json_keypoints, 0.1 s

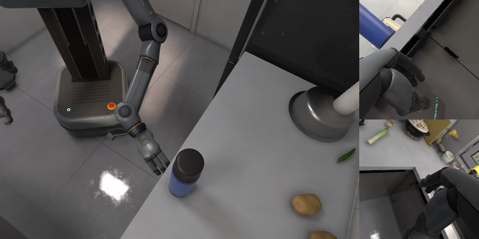R 585 42 557, 0 0 -100, 100 0 0, 96, tips 17 -13 122, 29 106 124, 6 107 125, -18 107 121. L 647 330 155, 43 40 -81, -78 -28 -55, 30, tips 17 -23 124, 26 -70 124, 6 -70 125, -15 -75 121. Camera 882 300 937, -46 15 -87, 16 98 9
{"right": {"points": [585.2, 41.7, 677.5, 527.2, 41.7, 557.5, 643.2, 41.6, 557.5], "thumb": [16.8, -12.7, 121.9], "index": [29.1, 105.9, 123.5], "middle": [5.6, 107.0, 124.6], "ring": [-18.0, 106.8, 121.1]}, "left": {"points": [595.6, 282.0, 251.9, 627.4, 322.6, 140.6, 666.8, 336.8, 168.4], "thumb": [16.9, -23.2, 123.7], "index": [25.6, -69.9, 124.4], "middle": [5.6, -70.0, 124.6], "ring": [-15.1, -74.9, 121.3]}}

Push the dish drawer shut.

{"right": {"points": [585.2, 41.7, 677.6, 527.1, 41.7, 557.6, 643.1, 41.6, 557.6]}, "left": {"points": [599.6, 286.5, 251.9, 631.3, 326.9, 140.5, 670.9, 341.2, 168.4], "thumb": [17.0, -23.3, 123.7], "index": [25.7, -69.8, 124.3], "ring": [-15.1, -71.7, 121.3]}}
